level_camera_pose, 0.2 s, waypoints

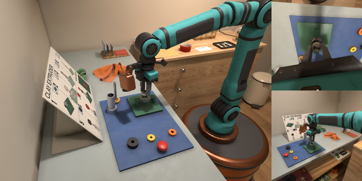R 49 476 666, 0 100 0, 57 0 -82, 30. Camera 578, 0 58 82, 100 -1 0
R512619416500600500557500418030

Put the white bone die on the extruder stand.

R512622417500600500557500418021
